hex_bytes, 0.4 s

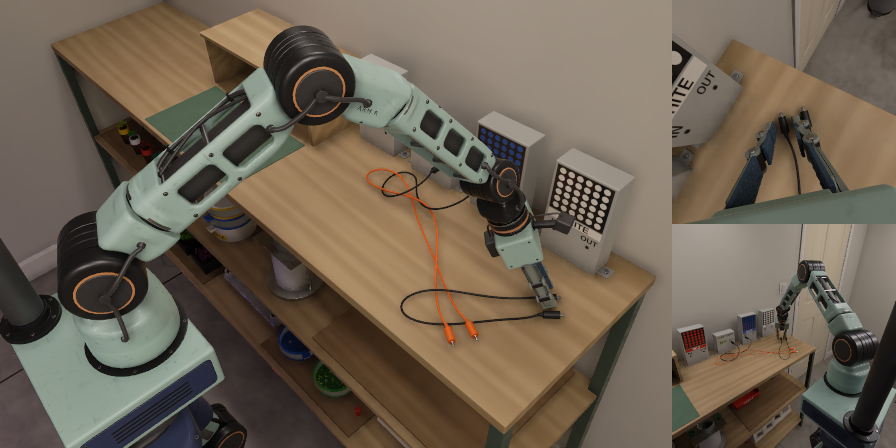R 302 847 694, 42 91 -5, -10 0 -99, 30. Base. Camera 876, -6 69 73, 100 8 0

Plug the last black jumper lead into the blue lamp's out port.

7EA7FB82D800800800C8D800800800
